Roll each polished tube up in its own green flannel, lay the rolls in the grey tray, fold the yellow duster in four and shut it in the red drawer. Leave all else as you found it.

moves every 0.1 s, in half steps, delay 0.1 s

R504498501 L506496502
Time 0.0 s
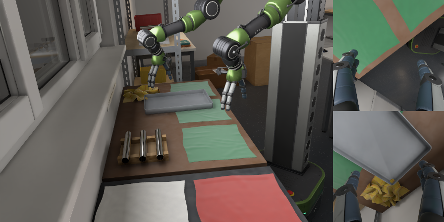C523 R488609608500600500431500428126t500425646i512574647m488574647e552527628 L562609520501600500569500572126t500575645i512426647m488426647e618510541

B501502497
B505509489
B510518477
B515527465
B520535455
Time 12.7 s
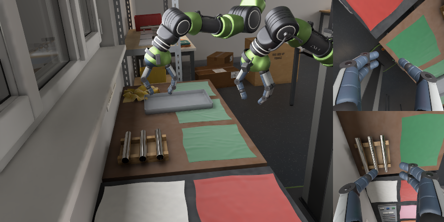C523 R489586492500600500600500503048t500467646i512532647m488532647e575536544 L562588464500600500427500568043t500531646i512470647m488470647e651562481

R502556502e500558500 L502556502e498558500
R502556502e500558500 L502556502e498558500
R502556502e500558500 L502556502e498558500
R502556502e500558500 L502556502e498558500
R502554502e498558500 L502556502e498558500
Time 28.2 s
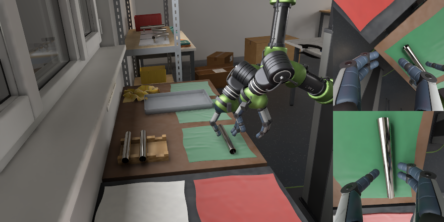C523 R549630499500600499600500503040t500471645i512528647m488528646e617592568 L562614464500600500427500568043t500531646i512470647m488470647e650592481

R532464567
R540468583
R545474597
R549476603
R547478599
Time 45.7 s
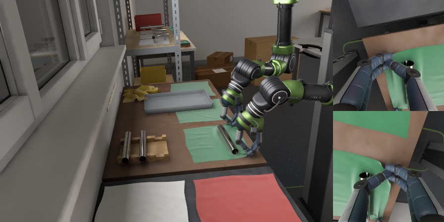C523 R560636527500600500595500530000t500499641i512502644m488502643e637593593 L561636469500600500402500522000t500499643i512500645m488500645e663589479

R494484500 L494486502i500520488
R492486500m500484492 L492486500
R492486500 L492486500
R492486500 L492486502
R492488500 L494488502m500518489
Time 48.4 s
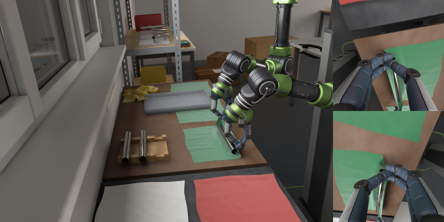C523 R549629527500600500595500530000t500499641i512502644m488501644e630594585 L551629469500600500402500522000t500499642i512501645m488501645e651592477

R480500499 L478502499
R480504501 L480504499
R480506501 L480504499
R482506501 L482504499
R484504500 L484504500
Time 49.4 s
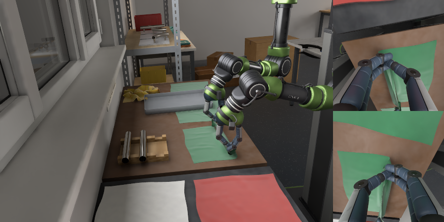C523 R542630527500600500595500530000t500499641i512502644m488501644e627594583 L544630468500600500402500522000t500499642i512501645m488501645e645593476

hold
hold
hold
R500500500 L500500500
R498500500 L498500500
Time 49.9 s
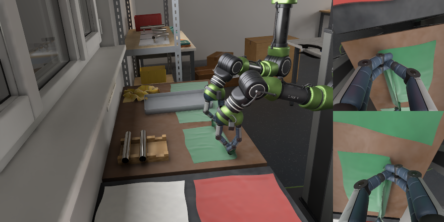C523 R542630527500600500595500530000t500499641i512502644m488501644e627594583 L544630468500600500402500522000t500499643i512501645m488501645e645593476

R494502500 L496502500
R490504502 L492504500
R488506502 L488504502
R486506502 L486506502
R484506500 L484506502
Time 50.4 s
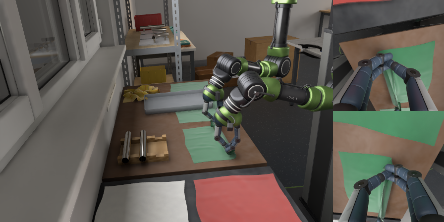C523 R540631527500600500595500530000t500499641i512502644m488501644e625594582 L542631468500600500402500522000t500499642i512501645m488501645e643593476

R484506500 L484508500
R484508500 L486508500
R486510500 L486510500
R486512500 L488510502
R488514502 L488512502
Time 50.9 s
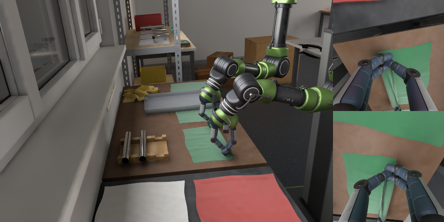C523 R537633527500600500595500530000t500499641i512502644m488501644e623594581 L539633468500600500402500522000t500499642i512501645m488501645e640594475

R488514502 L490514502
R488514502 L490514500
R490514500 L490514500
R492514500 L492512500
R494510500 L494510500
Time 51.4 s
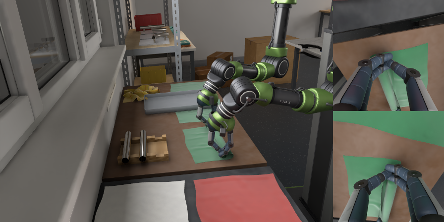C523 R534636527500600500595500530000t500499641i512502644m488501643e622594580 L537635468500600500402500522000t500499642i512501645m488501644e638594475

hold
R500504500 L500506502
hold
hold
L502500500
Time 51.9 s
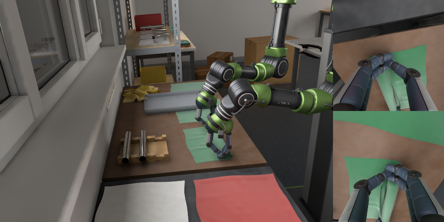C523 R534637526500600500595500530000t500499641i512502644m488500643e622593580 L536637468500600500403500522000t500499642i512501645m488501644e638594475

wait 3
Rt500516491i500487493m500488493 Lt500481487i500516490m500515491
Rt500504498i500497498m500498498 Lt500495495i500504496m500503497
Rt500489503i500510502m500511502 Lt500512501i500489500m500488501
Rt500484504i500514503m500515503 Lt500518503i500484502m500484502
Rm500515503 Lm500483503
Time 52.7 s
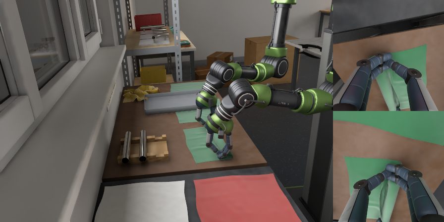C523 R534637527500600500595500530000t500495642i512506644m488505644e622594580 L536637468500600500403500522000t500502641i512497644m488497644e638594475

Rm500510502 Lm500485503
Rm500506501 Lm500490501
Lm500493501
hold
R500498502 L500498500m500498501
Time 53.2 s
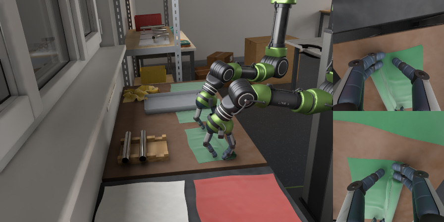C523 R534637527500600500595500530016t500483645i512516647m488517647e622594580 L536637468500600500402500522018t500517645i512484647m488480647e638594475

R498496504 L498496498
R496494504 L496494498m500501500
R494490506m500499500 L494492496
R494488508m500498500 L494490494m500503500
R494486508 L494488492m500504500
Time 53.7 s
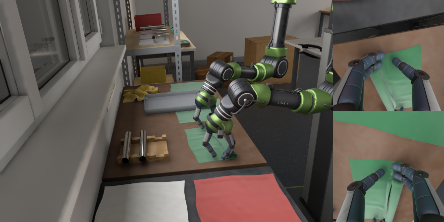C523 R533636527500600500595500530017t500483645i512516647m488518647e621593579 L535636468500600500402500522018t500517645i512484647m488480647e637594475

R494486510 L494486492
R494484510500502500500t500491500i500509500m500508500 L494482490t500509500i500491500m500494499
R498480512500504500500t500483500i500518500m500517500 L498478490t500517500i500482500m500484499
R502474514500508500500t500479500i500521500m500521500 L504474486t500521500i500479500m500480500
R508468516500510500500t500485500 L510470484
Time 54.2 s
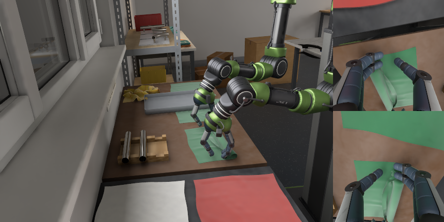C523 R532633529500600500596500528044t500469645i512530647m488530647e621593579 L534633465500600500403500522044t500531646i512470647m488471647e635594475

R511464518500512500500 L515466482
R513462518500514500500 L517462482
R513462518500514500500 L519460483
R513462518500514500500 L519460483
R513462518500514500500 L519462483
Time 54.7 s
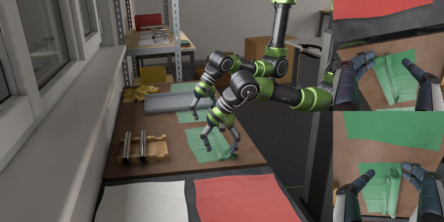C523 R533627532500600500598500521060t500461645i512538647m488538647e622594580 L536627462500600500402500522060t500539645i512462647m488463647e635594475

R511464518500514500500 L516464484
R512470516 L514470486
R510478512500508498500 L512476490
R506486508
R504492504
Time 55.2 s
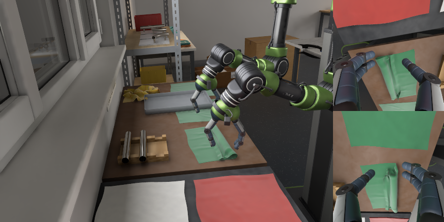C523 R535621535500600499599500513060t500461645i512538647m488538647e622594580 L539621460500600500402500522060t500539645i512462647m488463647e635594475

R502494502502502500500 L502496498
hold
R502498500 L502498500
hold
hold
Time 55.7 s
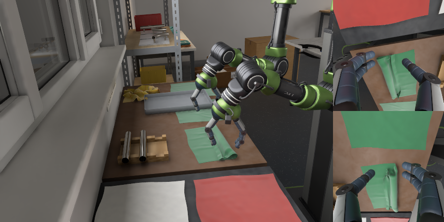C523 R535620535500600500599500512060t500461645i512538647m488538647e622594580 L539620459500600500402500522060t500539645i512462647m488463647e635594475

hold
Lt500499500
Lt500486503i500504503m500503502
Lt500467504i500512506m500511506
Lt500446498i500523508m500522508
Lt500435483i500524506m500524506
hold
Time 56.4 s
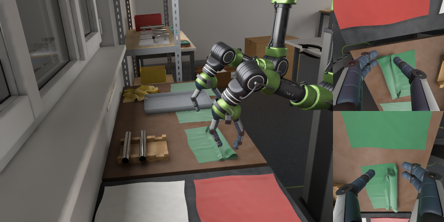C523 R535620535500600500599500512060t500461645i512538647m488538647e622594580 L539620459500600500402500522010t500501649i512474655m488474654e635594475

Lt500473485i500510500
Lt500479485i500509499m500510499
Lt500481487i500509499m500510499
Lt500486489i500512499m500513499
Lt500501499i500503500m500504500
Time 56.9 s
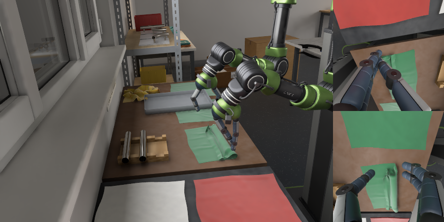C523 R535620535500600500599500512060t500461645i512538647m488538647e622594580 L539620459500600500402500522000t500477643i512475657m488476657e635594475

Lt500532511i500483500m500483500
Lt500563510i500466496m500464496
Lt500584502i500454492m500452491
Lt500570493i500467492m500464491
Li500480493m500479492
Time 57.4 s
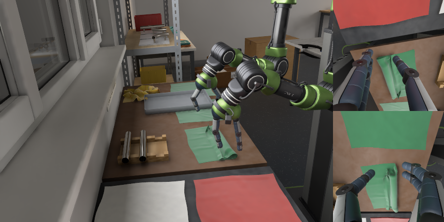C523 R535620535500600500599500512060t500461645i512538647m488538647e622594580 L539620459500600500402500522088t500547654i512441654m488442654e635594475

Lt500518493i500489495m500487494
Lt500506498i500493496m500495496
Lt500502499
L502496502498504502500
L502496504498508504500m500499499
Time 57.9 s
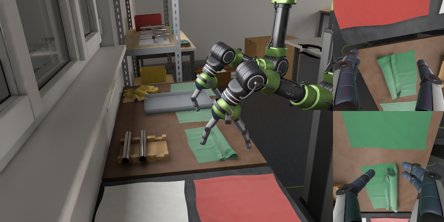C523 R535620535500600500599500512060t500461645i512538647m488538647e622594580 L539620459500600500402500522126t500575646i512427647m488427647e635594475

L504492510496516508500
L506490514496524512500
L507486518494532516500
L507484520493538518500
L507482522493542520500
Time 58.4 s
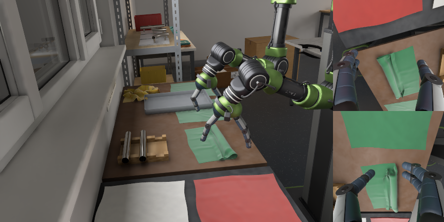C523 R535620535500600500599500512060t500461645i512538647m488538647e622594580 L540618462492600497408494538126t500575645i512426647m488426646e639594476

L507482522491544522500
L507482522491544522500
L507482524491544522500
L507482524491544522500
L507484524491542522500
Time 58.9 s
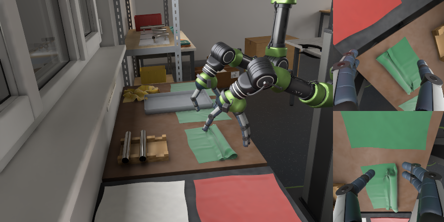C523 R535620535500600500599500512060t500461645i512538647m488538647e622594580 L540615465479598496422486561126t500575645i512426647m488426646e645593478

L507484524491540522500
L509488526489538524500
L509494530485536528500
L509500534483532532500
L509504538481528535500
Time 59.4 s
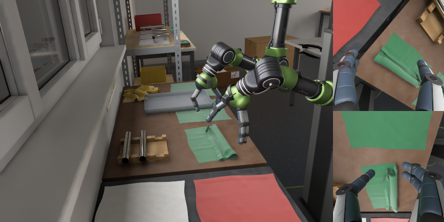C523 R535620535500600500599500512060t500461645i512538647m488538647e622594580 L541613470462593496444481581126t500575645i512426647m488426646e653592480

L509508540481526535500
L509510540481524537500
L507512540481524537500
L509512540479524539500
L509512540479524539500
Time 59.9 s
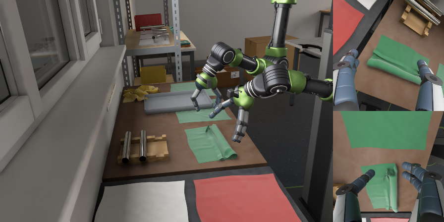C523 R535620535500600500599500512060t500461645i512538647m488538647e622594580 L542615478441580493464481591126t500575645i512426647m488426646e666588480

L509512540479522539500
L509512538479522539500
L507512538479522539500
L507514538479522539500
L507520538479518539500
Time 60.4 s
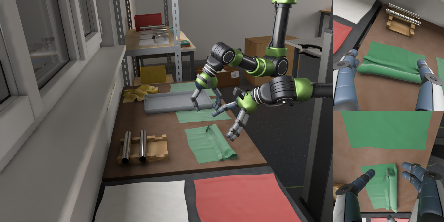C523 R536620535500600500599500512060t500461645i512538647m488538647e622594580 L542617485421561494483487598126t500575645i512426647m488426646e676583477

L505526538477514539500
L505532538477510541500
L505538538475506541500
L505538534477502539500
L505538528477500533500
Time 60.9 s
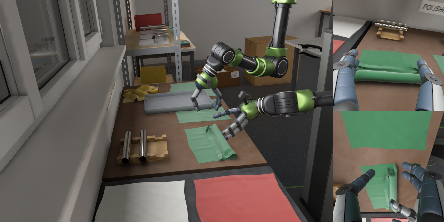C523 R536620535500600500599500512060t500461645i512538647m488538647e622594580 L542622493407536494493499600126t500575645i512426647m488426646e679582467

L503530522481500525500
L504524514485500518500
L502514510492500512500
hold
hold
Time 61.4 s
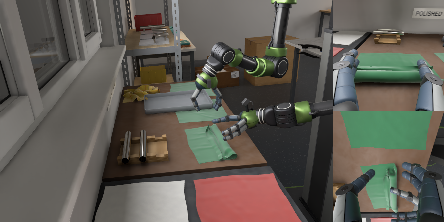C523 R535620535500600500599500512060t500461645i512538647m488538647e622594580 L542626497403521491492508599126t500575645i512426647m488426646e676583462

hold
hold
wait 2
L502502500
L502504500
L502508500
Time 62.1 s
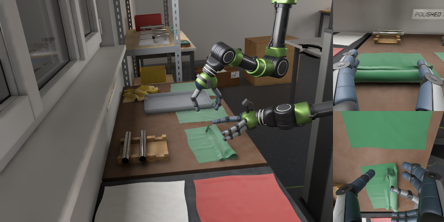C523 R536620535500600500599500512060t500461645i512538647m488538647e622594580 L543627497403521491492508599126t500575645i512426647m488426646e675583462

L502508500
L502508500
L502508500
L502508502
L502510502
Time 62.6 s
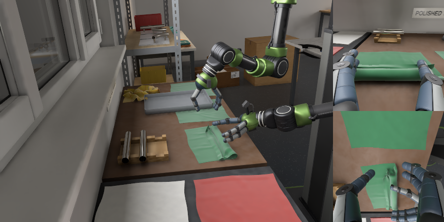C523 R536620535500600500599500512060t500461645i512538647m488538647e622594580 L543629497403521491492508599126t500575645i512426647m488426646e675583462

L502510502
L500508500
L500508500
L500508500
L502508500
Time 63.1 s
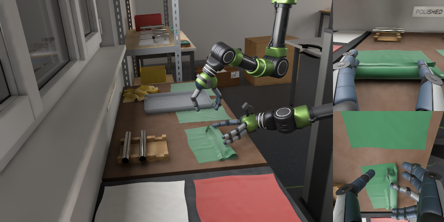C523 R536620535500600500599500512060t500461645i512538647m488538647e622594580 L542631497403521491492508599126t500575645i512426647m488426646e674583462

L502508502
L502508502
L502510502
L502498500
hold
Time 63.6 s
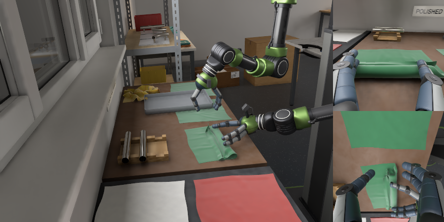C523 R536620535500600500599500512060t500461645i512538647m488538647e622594580 L542632497402520491492507599126t500575645i512426647m488426646e674584462

Lt500501500
hold
hold
hold
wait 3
L498500500
